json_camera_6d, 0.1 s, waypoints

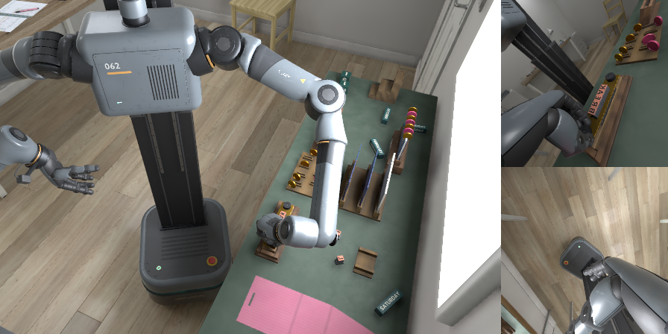R -440 32 1032, 88 10 46, -45 49 75, 96, tips 17 -13 122, 29 106 123, 6 107 125, -18 107 121. L 66 212 1094, -3 67 74, 54 63 -56, 14, tips 17 -32 123, 25 -60 124, 6 -65 124, -13 -40 64. Base. Camera 1009, 2 -67 -74
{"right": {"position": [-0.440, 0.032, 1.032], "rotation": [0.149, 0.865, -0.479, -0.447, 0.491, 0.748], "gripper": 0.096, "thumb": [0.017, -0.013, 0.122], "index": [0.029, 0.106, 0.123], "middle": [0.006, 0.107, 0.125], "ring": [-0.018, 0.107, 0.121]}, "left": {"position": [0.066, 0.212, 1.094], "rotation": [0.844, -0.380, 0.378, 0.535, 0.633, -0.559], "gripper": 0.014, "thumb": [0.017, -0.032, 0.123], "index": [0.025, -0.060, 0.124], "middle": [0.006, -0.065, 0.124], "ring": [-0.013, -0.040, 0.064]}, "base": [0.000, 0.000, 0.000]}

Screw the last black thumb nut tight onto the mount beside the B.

{"right": {"position": [-0.440, 0.032, 1.032], "rotation": [0.157, 0.860, -0.485, -0.449, 0.499, 0.741], "gripper": 0.096, "thumb": [0.017, -0.013, 0.122], "index": [0.029, 0.106, 0.124], "middle": [0.006, 0.107, 0.125], "ring": [-0.018, 0.107, 0.121]}, "left": {"position": [0.063, 0.214, 1.092], "rotation": [0.992, 0.105, -0.067, -0.123, 0.730, -0.672], "gripper": 0.001, "thumb": [0.020, -0.061, 0.110], "index": [0.024, -0.044, 0.118], "middle": [0.006, -0.052, 0.118], "ring": [-0.013, -0.040, 0.059]}, "base": [-0.001, 0.000, 0.000]}
